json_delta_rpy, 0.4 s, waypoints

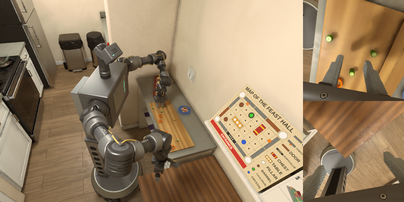R 458 -348 261, 0 0 -100, 0 -100 0, 110. L 366 351 63, 0 0 -100, 86 51 0, 39. Base. Camera 461 -805 1217, -11 72 -69, 98 19 4

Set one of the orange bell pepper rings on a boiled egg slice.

{"right": {"position": {"x": 0.0, "y": -0.4, "z": -0.3}, "rotation": {"roll": 0.1, "pitch": 0.0, "yaw": 0.0}}, "left": {"position": {"x": 29.5, "y": -144.5, "z": -4.3}, "rotation": {"roll": 0.0, "pitch": 0.1, "yaw": -3.3}}}
